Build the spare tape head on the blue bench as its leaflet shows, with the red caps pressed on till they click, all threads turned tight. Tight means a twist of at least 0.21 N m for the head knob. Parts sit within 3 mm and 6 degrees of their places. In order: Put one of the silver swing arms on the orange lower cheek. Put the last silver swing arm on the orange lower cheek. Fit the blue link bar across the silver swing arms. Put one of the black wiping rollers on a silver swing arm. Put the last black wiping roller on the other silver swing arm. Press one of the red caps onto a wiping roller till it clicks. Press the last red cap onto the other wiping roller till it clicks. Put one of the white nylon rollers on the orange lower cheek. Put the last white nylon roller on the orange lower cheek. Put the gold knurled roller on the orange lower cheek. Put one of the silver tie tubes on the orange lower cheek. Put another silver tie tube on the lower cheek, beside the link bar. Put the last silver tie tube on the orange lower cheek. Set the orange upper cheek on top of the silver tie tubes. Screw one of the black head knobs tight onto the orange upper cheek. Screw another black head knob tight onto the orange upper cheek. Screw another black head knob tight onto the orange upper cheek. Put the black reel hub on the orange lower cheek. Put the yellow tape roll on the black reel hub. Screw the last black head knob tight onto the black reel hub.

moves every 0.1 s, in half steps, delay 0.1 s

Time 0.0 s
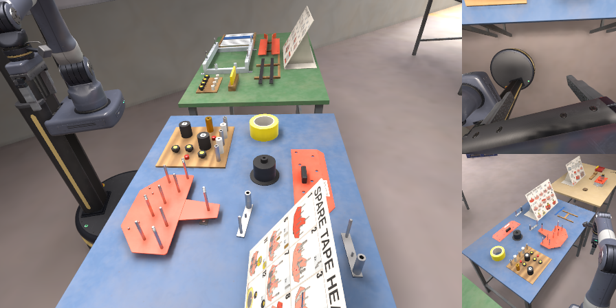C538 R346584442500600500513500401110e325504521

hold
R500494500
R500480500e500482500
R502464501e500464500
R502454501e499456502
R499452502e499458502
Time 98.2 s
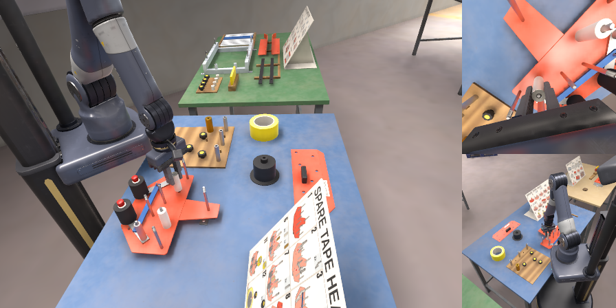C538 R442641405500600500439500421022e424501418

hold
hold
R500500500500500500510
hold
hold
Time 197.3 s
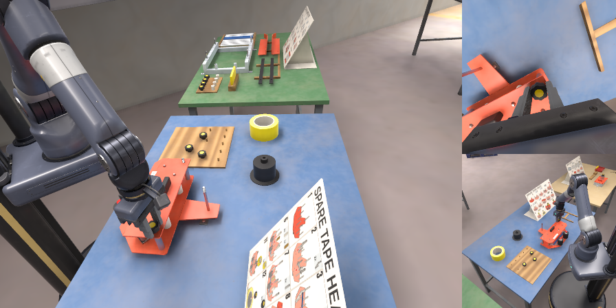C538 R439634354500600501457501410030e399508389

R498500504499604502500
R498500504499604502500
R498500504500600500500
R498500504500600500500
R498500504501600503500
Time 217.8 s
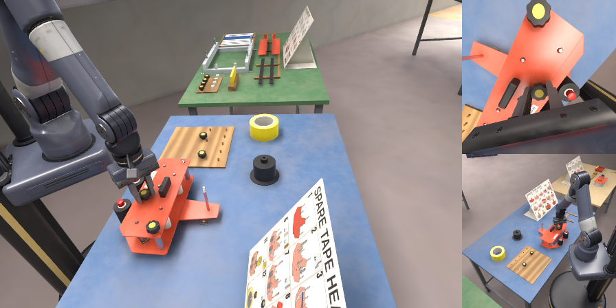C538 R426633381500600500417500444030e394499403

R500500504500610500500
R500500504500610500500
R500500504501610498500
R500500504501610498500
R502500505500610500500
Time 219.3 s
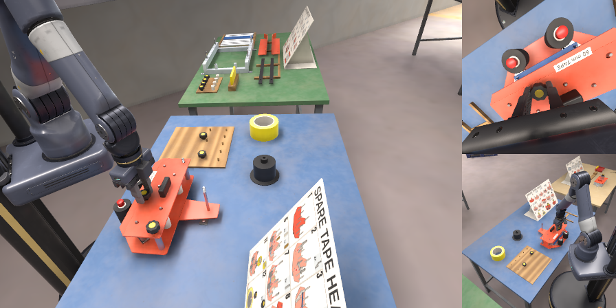C538 R426633382500600500534500594030e394499403

hold
hold
R502500501500500500510
R502500501500500500509
R499500502
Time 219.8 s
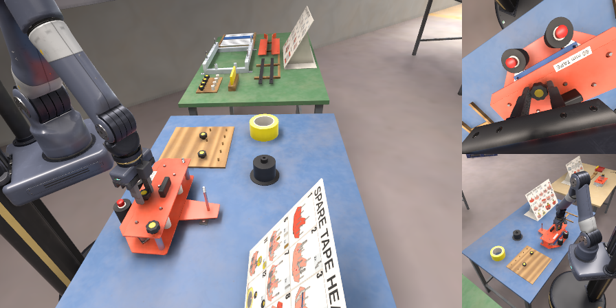C538 R426633382500600501535500594039e394499403

hold
hold
R500498500498470499500
R502500501498424499500
R502500501500398500500
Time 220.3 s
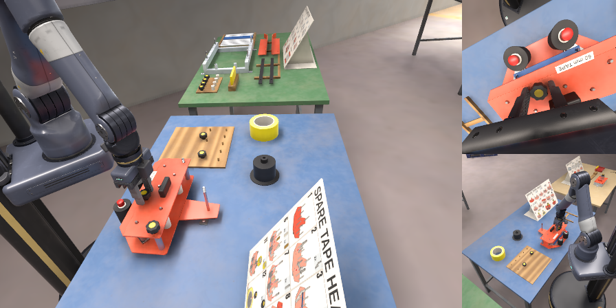C538 R426633382500600500518500598039e394499403

R500500500500392500500
R498498499500392500500
R497498501499390502500
R499500502499390502500
R499500502500388500500
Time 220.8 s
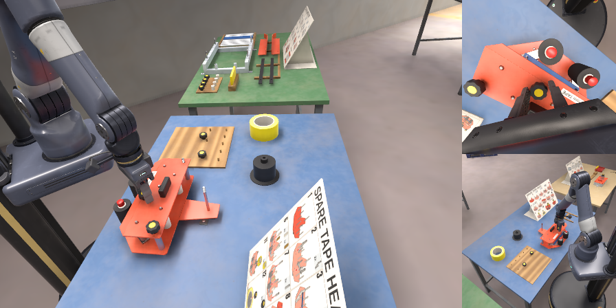C538 R426633382500600499425500566039e394499403

R500500500500388500500
R500500500500392500500
R500500500502390501500
R500498500499392502500
R500498500500392500500
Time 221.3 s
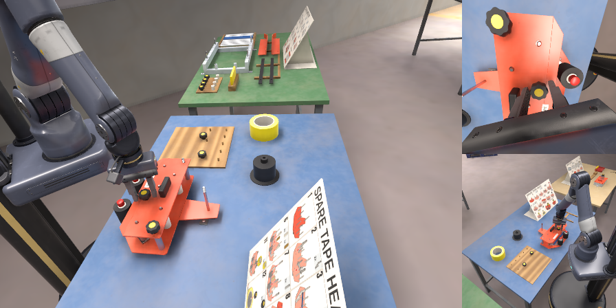C538 R426633382500600500405500468039e394499403

R499500502500390500500
R498500499500392500500
R499500502499390502500
R500500500499390502500
R500500500500388500500
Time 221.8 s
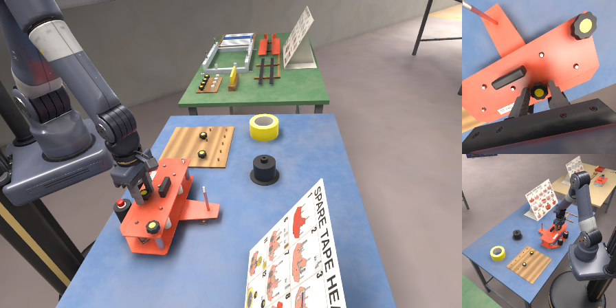C538 R426633382500600500480500402039e394499403

R500498500500392500500
R499498502500392500500
R499500502500390500500
R498500499499392502500
R500500500499390502500
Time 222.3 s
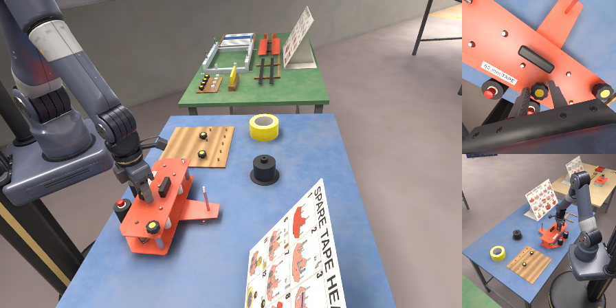C538 R426633382500600500575500434039e394499403

R499500502500390500500
R499500502500390500500
R500498500500392500500
R500498500500418500500
R500500500500464500500
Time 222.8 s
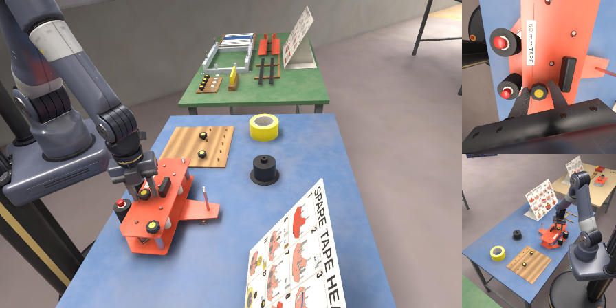C538 R426633382500600500596500528039e394499403

hold
R500500500500500500461
hold
hold
hold
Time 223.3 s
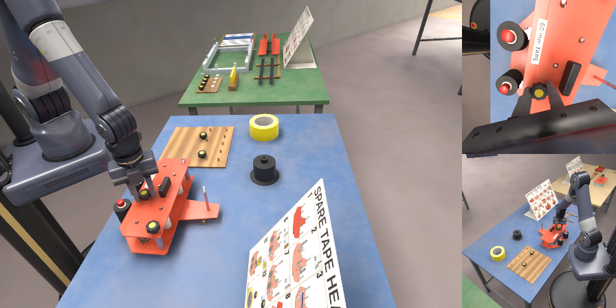C538 R426633382500600500593500537031e394499403

hold
R499498502500530500500
R499498502500574500500
R499500502500602500500
R499500502500610500500
R499500502500610500500
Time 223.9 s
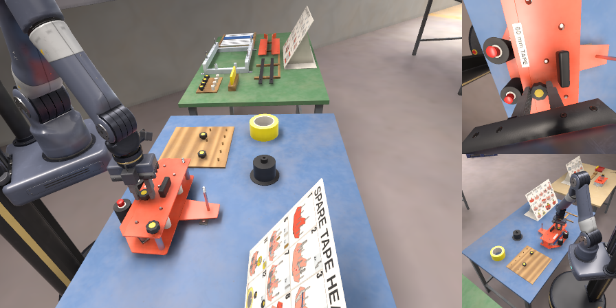C538 R426633382500600500600500491031e394499403

R499498502500610500500
R499498502498610499500
R499498502498610499500
R499498502500612500500
R499500502501610498500
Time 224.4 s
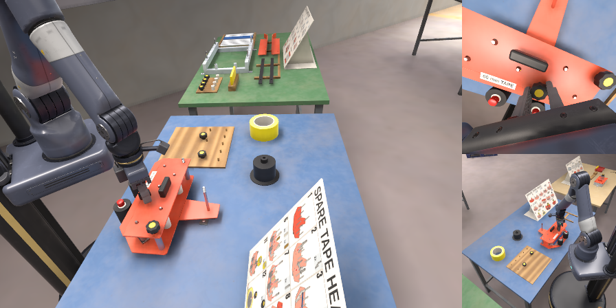C538 R426633382499600500542500409031e394499403

R499500502499608497500
R499500502498610499500
R499500502500610500500
R499500502500612500500
R499500502500612500500
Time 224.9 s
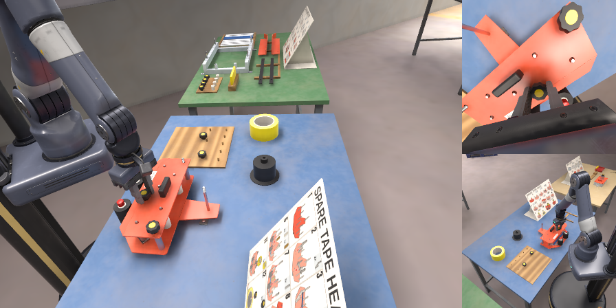C538 R426633381500600500443500418031e394499403

R499500502500610500500
R499500502500610500500
R499498502500612500500
R499498502500612500500
R499498502500608500500
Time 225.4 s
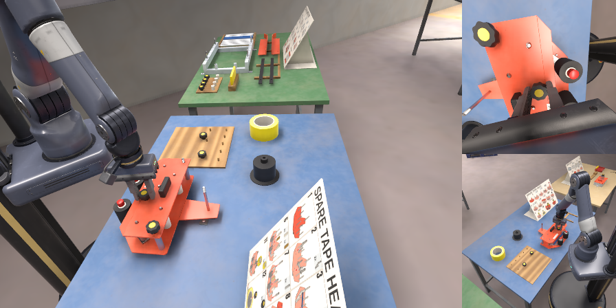C538 R426633381500600500400500509031e394499403

R499498502500610500500
R499500502500608500500
R499500502500610500500
R499500502498610499500
R499500502498610499500
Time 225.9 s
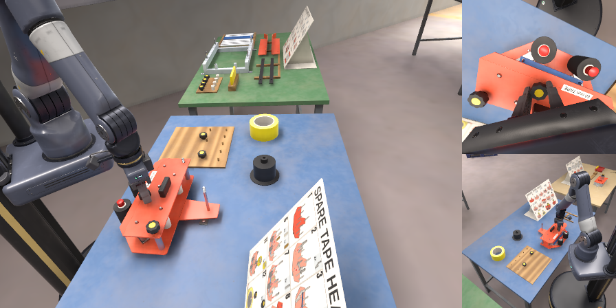C538 R426633381500600500457500590031e394499403

R499500502498612499500
R499500502498580499500
R499498502498536499500
hold
hold
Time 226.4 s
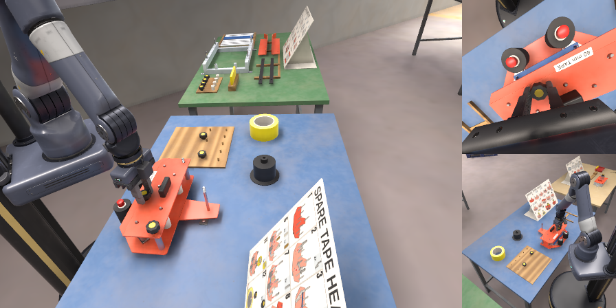C538 R426633382500600500534500594031e394499403

R499498502500500500510
R499498502500500500508
hold
R500500500
R500500500500488500500
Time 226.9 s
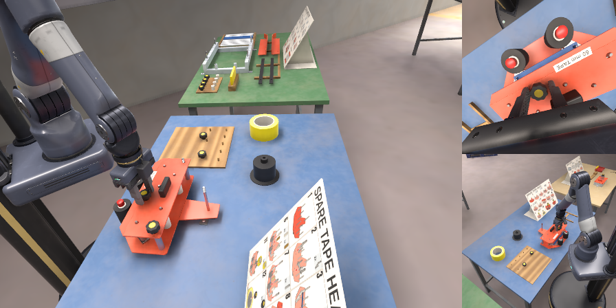C538 R426633382500600500534500594039e394499403

R500500500500448500500
R500500500500410500500
R500500500500394500500
R500498500500392500500
R500498500500392500500
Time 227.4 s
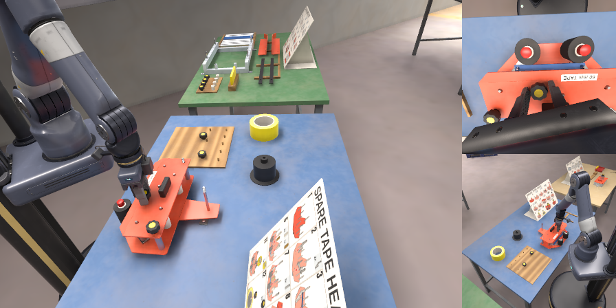C538 R426633382500600500477500597039e394499403

R499500502500390500500
R499500502500388500500
R500500500500390500500
R500500500500390500500
R500500500500392500500
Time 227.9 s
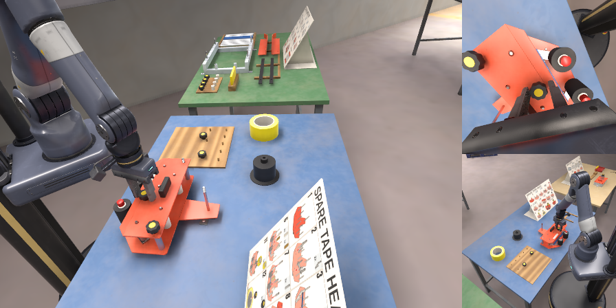C538 R426633382500600500404500529039e394499403

R499498502500392500500
R499498502500390500500
R500500500499390502500
R500500500499390502500
R500500500500388500500
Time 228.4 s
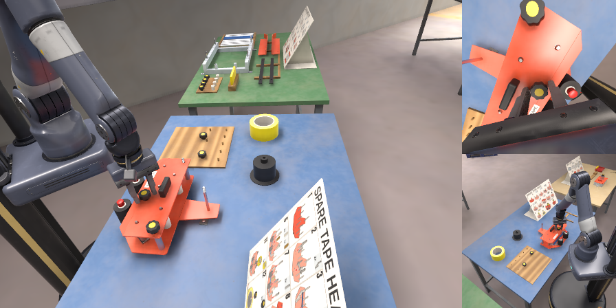C538 R426633382500600500426500433039e394499403

R497498501500392500500
R497500501500392500500
R500500500500392500500
R500500500500390500500
R500498500499390502500
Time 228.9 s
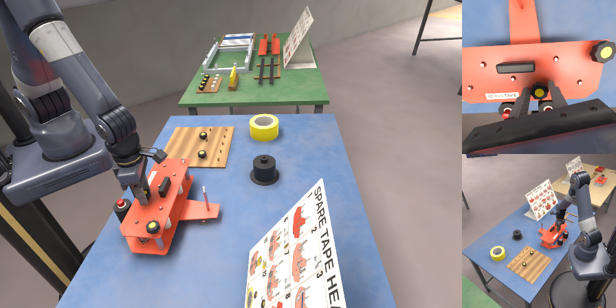C538 R426633382500600500521500402039e394499403

R499498502499388502500
R499500502500390500500
R500500500500392500500
R500500500500392500500
R500500500500390500500
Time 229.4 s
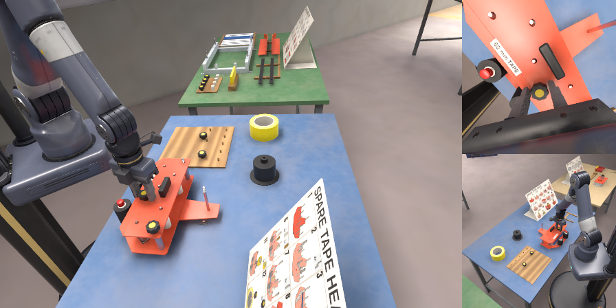C538 R426633382500600500595500469039e394499403

R499500502500402500500
R500498500500440500500
hold
R500500500500498500500
R499500502500500500461
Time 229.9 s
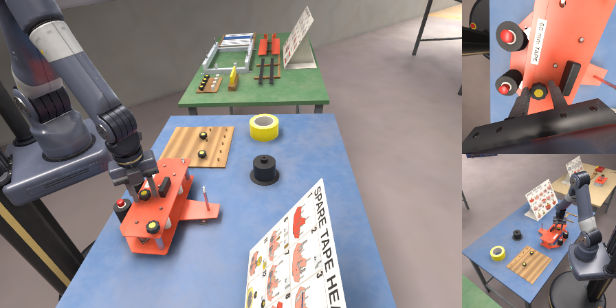C538 R426633382500600500593500536039e394499403

hold
hold
hold
R500500500500510500500
R500500500500550500500
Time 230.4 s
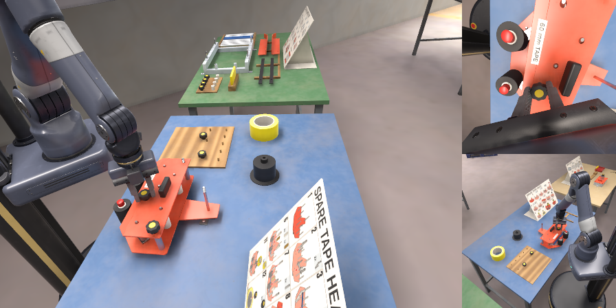C538 R426633382500600500593500536031e394499403

R500500500500592500500
R500500500500608500500
R500500500498610499500
R500500500498610499500
R500500500500608500500
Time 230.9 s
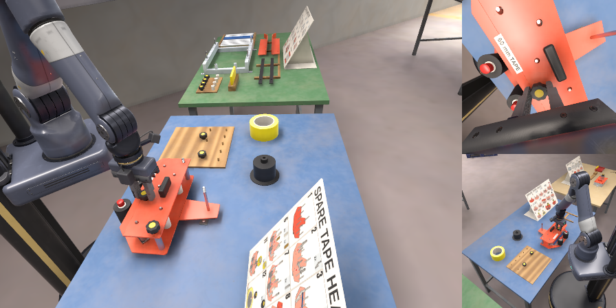C538 R426633382500600500591500460031e395499403

R497500501500608500500
R497500501498608499500
R497500501498608499500
R497500501498610499500
R497500501498612499500
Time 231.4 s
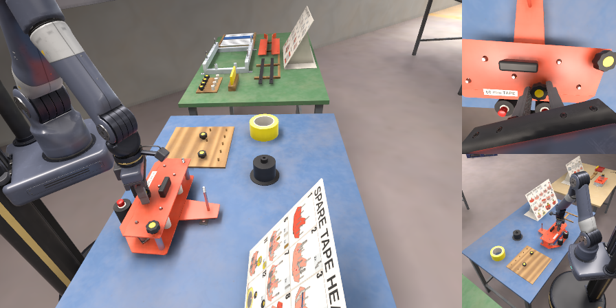C538 R426633382500600500512500401031e395499403

R497500501498610499500
R499500502500610500500
R498500504500608500500
R498500504500610500500
R498500504500608500500
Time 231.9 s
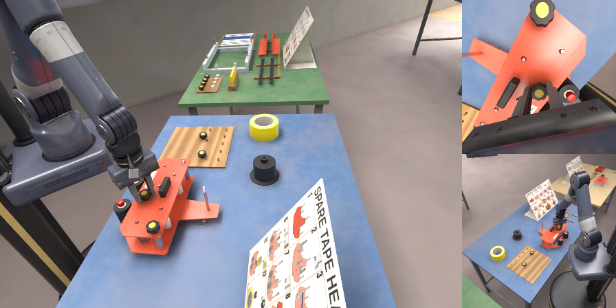C538 R426633381500600500420500440031e395499403

R498500504500610500500
R498500504500610500500
R498500504500612500500
R500500504500610500500
R501500503500608500500
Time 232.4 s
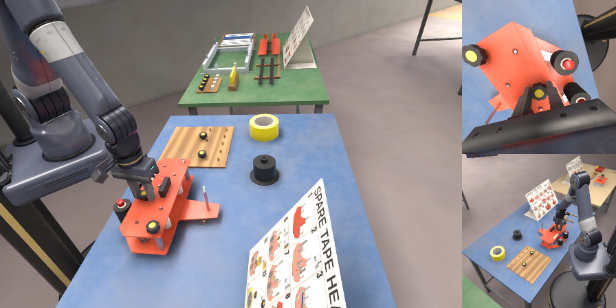C538 R426633381500600500408500539031e395499403

R501500503498608499500
R501500503498610499500
R501500503498610499500
R501500503498612499500
R501500503498598499500
